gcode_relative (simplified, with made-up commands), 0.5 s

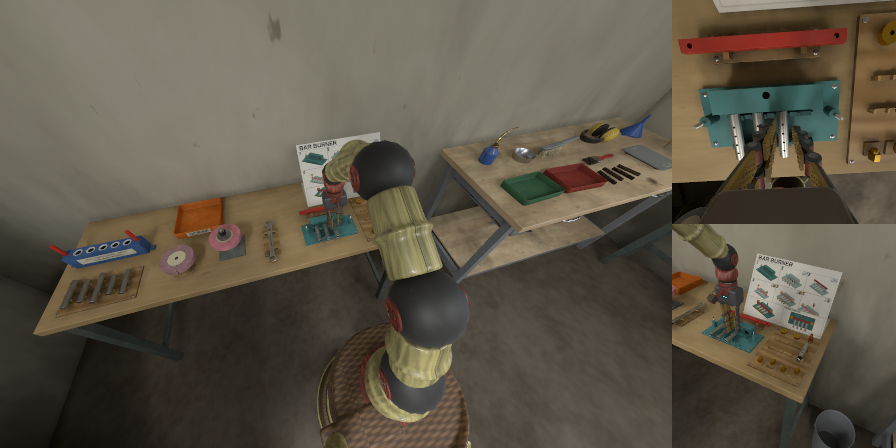R 640 -62 57, -1 0 -100, -10 -99 0, 25. Camera 50 164 841, 58 -23 -78, -36 -93 0

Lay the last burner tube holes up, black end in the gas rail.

G91 G1 X4.5 Y-72.1 Z23.2 A0.1 B-0.4 C-43.0 S27.3
